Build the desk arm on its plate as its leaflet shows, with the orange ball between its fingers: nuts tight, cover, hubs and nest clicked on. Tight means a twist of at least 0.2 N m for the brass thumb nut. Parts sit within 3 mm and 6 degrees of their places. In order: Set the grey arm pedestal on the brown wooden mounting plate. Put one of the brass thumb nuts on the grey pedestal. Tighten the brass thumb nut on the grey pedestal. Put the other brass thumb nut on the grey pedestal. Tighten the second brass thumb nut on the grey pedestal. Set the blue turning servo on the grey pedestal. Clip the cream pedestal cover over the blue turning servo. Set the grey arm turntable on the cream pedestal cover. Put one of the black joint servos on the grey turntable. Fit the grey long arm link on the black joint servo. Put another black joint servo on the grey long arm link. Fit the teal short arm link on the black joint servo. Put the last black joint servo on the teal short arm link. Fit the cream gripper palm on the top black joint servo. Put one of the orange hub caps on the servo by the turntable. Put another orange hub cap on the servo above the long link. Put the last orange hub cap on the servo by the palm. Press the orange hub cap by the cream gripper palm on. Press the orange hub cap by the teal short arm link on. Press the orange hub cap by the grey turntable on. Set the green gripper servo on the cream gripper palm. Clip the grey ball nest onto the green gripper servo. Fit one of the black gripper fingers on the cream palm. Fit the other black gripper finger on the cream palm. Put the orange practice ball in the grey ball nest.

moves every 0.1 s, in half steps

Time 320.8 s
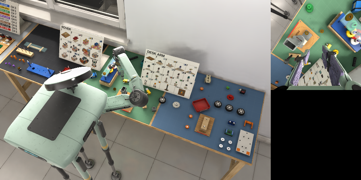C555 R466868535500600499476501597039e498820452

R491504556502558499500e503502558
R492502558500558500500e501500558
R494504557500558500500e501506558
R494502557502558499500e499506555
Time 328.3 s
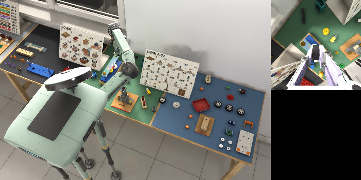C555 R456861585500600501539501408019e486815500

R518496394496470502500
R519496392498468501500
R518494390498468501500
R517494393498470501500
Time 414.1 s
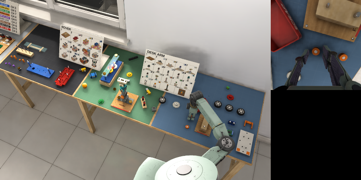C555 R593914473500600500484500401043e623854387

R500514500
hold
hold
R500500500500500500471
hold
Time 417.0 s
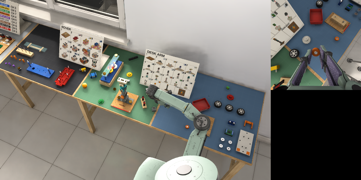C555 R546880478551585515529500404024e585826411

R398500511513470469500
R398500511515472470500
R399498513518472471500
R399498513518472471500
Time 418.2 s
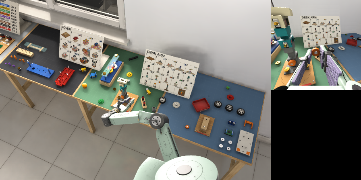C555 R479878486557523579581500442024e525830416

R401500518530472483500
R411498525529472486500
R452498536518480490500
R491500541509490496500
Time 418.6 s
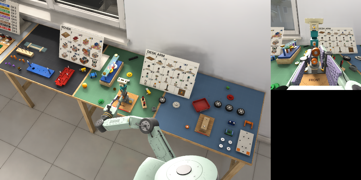C555 R461878491543501590590500457024e513837413

R508502529
R505502513
hold
hold
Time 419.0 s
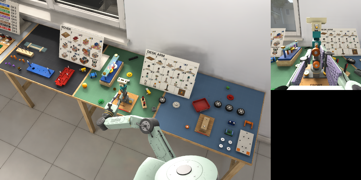C555 R462878495541499591591501459024e513838414

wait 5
R500500500499500498500
hold
hold
hold
hold
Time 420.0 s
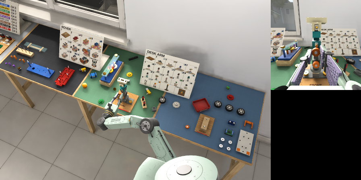C555 R462878495541499591591500459024e513838414

R504494505
R506486508500498500500
R507482510
R506486508
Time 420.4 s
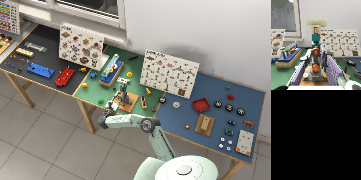C555 R463875497540499591591500460024e515836414

R504492505
R501498502500498500500
R502500506
R504500509
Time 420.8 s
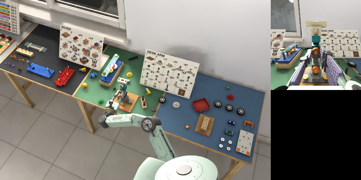C555 R464875498540499592592500460024e516835414

R505500511
R505500511
R504502509
R505502507
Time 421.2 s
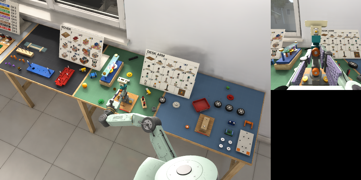C555 R464875500540500592592500460024e516836415

hold
R501500502
hold
hold
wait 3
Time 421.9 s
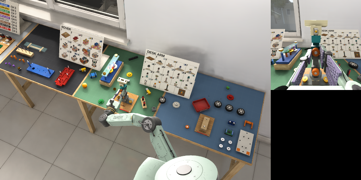C555 R465875500540499592592500460024e516836415

R500500500500500500513
hold
hold
hold
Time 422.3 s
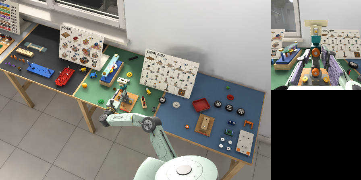C555 R465875500540499592592500460037e516836415

hold
hold
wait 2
R492500475498502501500
R488502451494502502500
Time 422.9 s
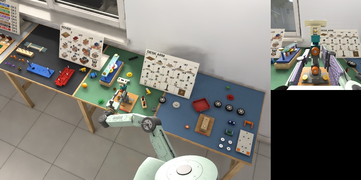C555 R463875496540501592592500460037e516836415

R503502436481506510500
R530504433464514517500
R550504438456516523500e559454505
R557504445452518525500
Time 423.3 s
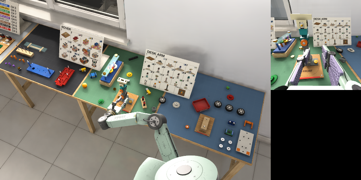C555 R471876483545529584588500452037e524828415

R559504449453518527500
R561506448452518529503
R563506449452520531503
R564506451455520532500
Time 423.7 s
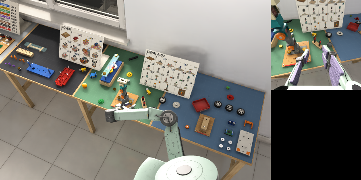C555 R484877472544565561581500441040e541823417

R570506451456520534500
R574504449457522536500
R583504450458524535500
R586504452463524535500
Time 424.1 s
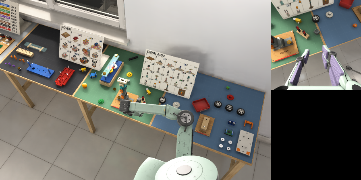C555 R500879461531590532571501429040e565824417

R592506456465524536500
R594504460468524533500
R598504465473524529500
R602504470479524526500
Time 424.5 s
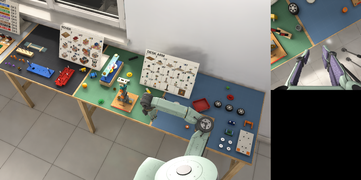C555 R521880453511599509557501418040e592831410

R601502477485524521500e601506435
R603502482488526518500e592500430
R604502489491524515500e580510433
R604504495494524511500e570516435
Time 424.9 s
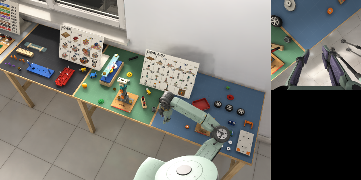C555 R543880449499600500541501409040e612833395

R606504499496524506500e557516441
R605502501498524501500
R602504505499524498500
R603506508498524496500
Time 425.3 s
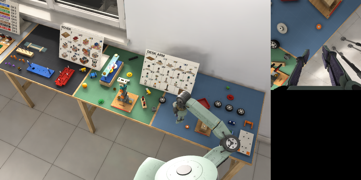C555 R566881450497600500524500403040e623836382

R599516508500522496500
R592532507500520496500
R568558506500514496500
R538578503501508497500
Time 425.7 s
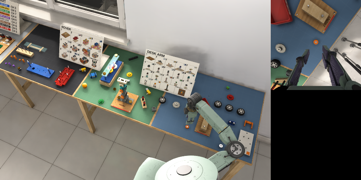C555 R583890451500600500511500401040e629839374

R516584502e511546495
R504580500
R497566499
R497554499
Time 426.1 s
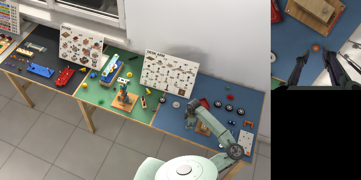C555 R584907451500600500510500401040e631848374

R500528500
R500508500
R500500500
hold
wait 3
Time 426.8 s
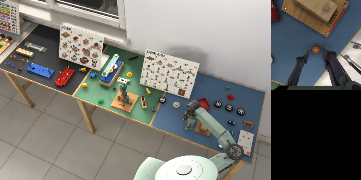C555 R584909451500600500510500401040e631849373

R500514500
R500526500500502500500
R500530500
R499524498
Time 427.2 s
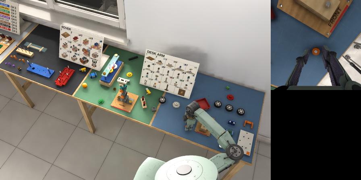C555 R584913451500600500509500400040e631851374

R499514498
R500504500
hold
R500500500500500500474
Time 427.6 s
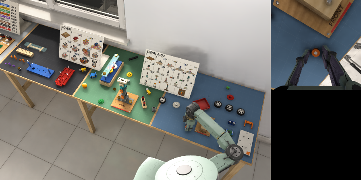C555 R584915451500600500509500400040e631852374

hold
hold
hold
hold
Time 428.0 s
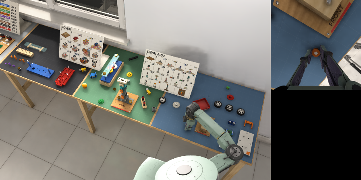C555 R584915451500600500509500400025e631852373

hold
hold
hold
hold
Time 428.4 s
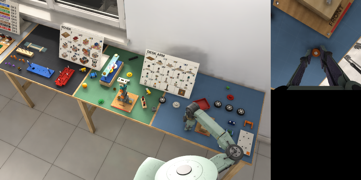C555 R584915451500600500509500400024e631852373

hold
R500474500
R500444500
R500416500
